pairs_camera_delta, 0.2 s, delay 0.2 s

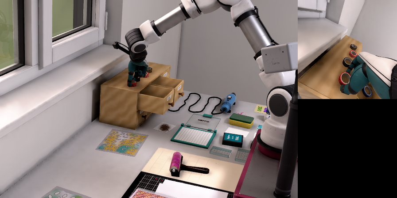R -66 -72 2013, -23 89 40, 35 -31 88, 23, tips 15 20 125, 15 74 126, 6 43 74, -10 40 66. Camera 831, 7 -93 -35

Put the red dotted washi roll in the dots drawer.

position x=+0 y=+3 z=+1 grip=-19 thumb thumb_x=+1 thumb_y=+14 thumb_z=-2 index index_x=+1 index_y=-15 index_z=-2 middle middle_x=+0 middle_y=+0 middle_z=-3 ring ring_x=+0 ring_y=+0 ring_z=-3
